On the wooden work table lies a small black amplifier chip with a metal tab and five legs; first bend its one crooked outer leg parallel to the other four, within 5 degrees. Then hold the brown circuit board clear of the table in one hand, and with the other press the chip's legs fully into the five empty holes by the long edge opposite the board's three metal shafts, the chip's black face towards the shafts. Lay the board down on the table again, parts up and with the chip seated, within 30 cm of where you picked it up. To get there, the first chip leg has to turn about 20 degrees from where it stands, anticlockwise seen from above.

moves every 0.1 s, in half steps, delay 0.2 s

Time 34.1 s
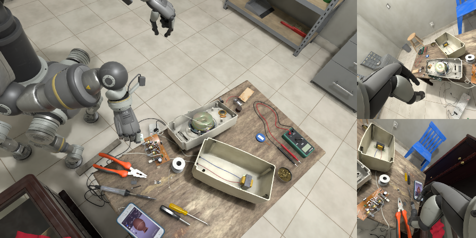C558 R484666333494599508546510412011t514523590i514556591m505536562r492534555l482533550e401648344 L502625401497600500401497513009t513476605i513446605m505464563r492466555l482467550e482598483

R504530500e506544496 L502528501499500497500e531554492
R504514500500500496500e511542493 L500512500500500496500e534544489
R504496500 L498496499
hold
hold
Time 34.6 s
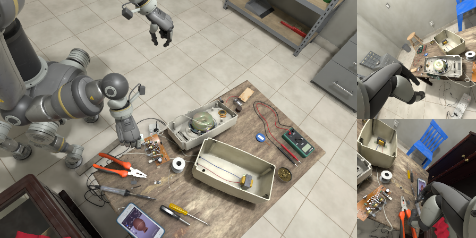C558 R485674332496600508546509412011t514523590i514556591m505536562r492534555l482533550e402659343 L502632401499600500401499513009t513476605i513446605m505464563r492466555l482467550e490610480

L497506501500500500500
hold
R500508500
R500522500
R500544500
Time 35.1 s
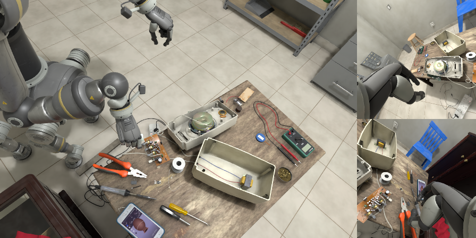C558 R485673332496600508546509412011t514523590i514556591m505536562r492534555l482533550e402659343 L502631401500600500401500513009t513476605i513446605m505464563r492466555l482467550e490610481

R499568502
R499578502
R498572499
R500558500
R500540500
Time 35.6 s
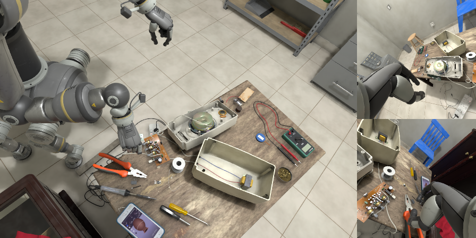C558 R485688333496600508546509412011t514523590i514556591m505536562r492534555l482533550e397659346 L502631401500600500401500513009t513476605i513446605m505464563r492466555l482467550e490610481

R500524500
hold
hold
hold
hold
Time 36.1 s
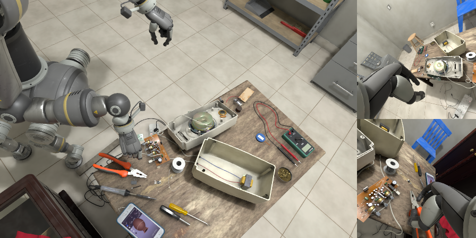C558 R485696333496600508546509412011t514523590i514556591m505536562r492534555l482533550e396659347 L502631401500600500401500513009t513476605i513446605m505464563r492466555l482467550e490610481

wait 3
R511512487498504499500 L498510499499506497500
R523524472496510499500e526500493 L496520500500514494500
R537538458496518499500e543498482 L491532501500522489500
R548546445494524498500e560496477 L489538500499528485500
R553550439494526500500e568494478 L487544500500530483500
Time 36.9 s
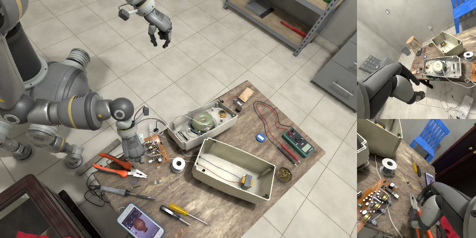C558 R490700327497600506539507408011t514523590i514556591m505536562r492534555l482533550e401659345 L501635401505600500403505522009t513476605i513446605m505464563r492466555l482467550e488611484

R552550440494524498500e571492488 L487544500499530485500
R545542448494520498500 L487544501497530484500
R534532459494518498500 L487544501497530484500
R524524470496512499500 L487544501499530485500
R515516482498506499500 L487544500499530485500
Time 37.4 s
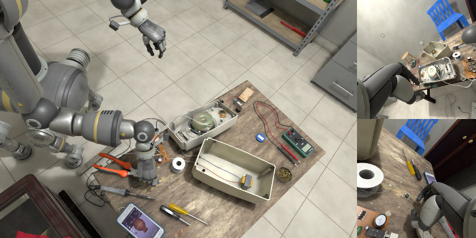C558 R502712312499600501519501402011t514523590i514556591m505536562r492534555l482533550e419657342 L498647401520598495415520548009t513476605i513446605m505464563r492466555l482467550e482615494

R507506492498504499500 L489542502498530482500e479504533
R503502499 L489544502498530482500e479502533
L489544500499530485500
L487544501499530485500
L487544501499530485500
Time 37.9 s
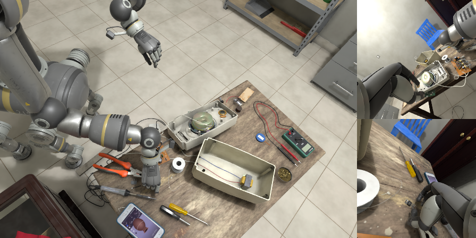C558 R504715310500600500516500401011t514523590i514556591m505536562r492534555l482533550e422656342 L495659401532594487436532570009t513476605i513446605m505464563r492466555l482467550e476617502

L489544502499530485500
L489544502497530484500
L489542502497530484500
L490538503500526487500e488504510
L491532501500522489500e492502505
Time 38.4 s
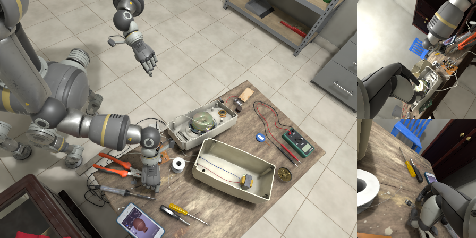C558 R504715310500600500516500401011t514523590i514556591m505536562r492534555l482533550e422657342 L492670401541588476463540584009t513476605i513446605m505464563r492466555l482467550e469619508

L496520500499514491500
L496512500500508496500
L498506499
L500502500500502500500
hold
